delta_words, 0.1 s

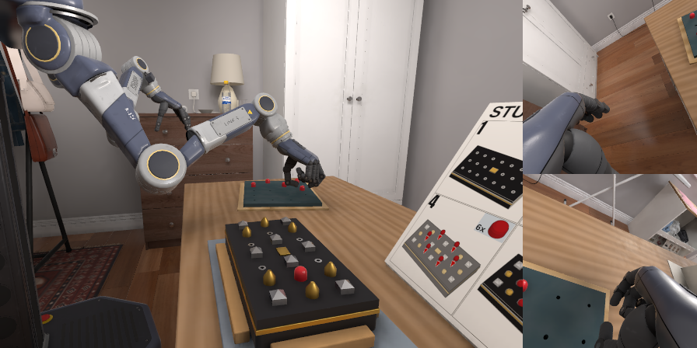R 112 198 745, 0 100 0, 97 0 -26, 13, tips 18 27 107, 18 66 108, 6 44 75, -10 40 66, -21 39 60. L -336 54 1105, 1 100 -1, -85 0 -52, 96, tips 15 12 123, 21 -106 124, 4 -106 125, -13 -107 122, -28 -104 102. Base. Camera 248, 0 21 98, 100 0 0

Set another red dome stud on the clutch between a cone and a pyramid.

R right 7 down 6 away 50 tipaway 0t500500500i500500500m500500500r500501499l500500500 L right 0 B500500500
